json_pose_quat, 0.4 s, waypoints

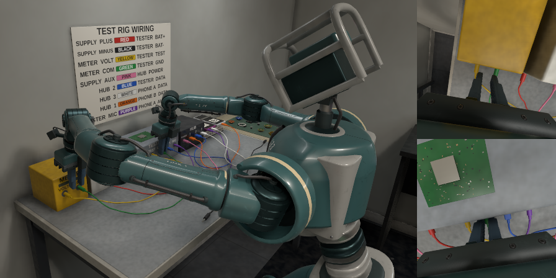R 641 -103 60, 18 1 -98, 1 -100 -1, 9. L 625 277 90, 18 -1 -98, 0 -100 1, 18. Base. Camera -198 774 611, 54 -75 -38, -80 -59 4
{"right": {"position": [0.641, -0.103, 0.060], "rotation": [0.005, -0.996, -0.002, -0.090], "gripper": 0.009}, "left": {"position": [0.625, 0.277, 0.090], "rotation": [0.004, 0.996, 0.002, 0.093], "gripper": 0.018}, "base": [0.000, 0.000, 0.000]}

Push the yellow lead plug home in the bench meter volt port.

{"right": {"position": [0.641, -0.104, 0.060], "rotation": [0.004, -0.996, -0.001, -0.090], "gripper": 0.000}, "left": {"position": [0.622, 0.302, 0.091], "rotation": [0.004, 0.996, 0.002, 0.092]}}
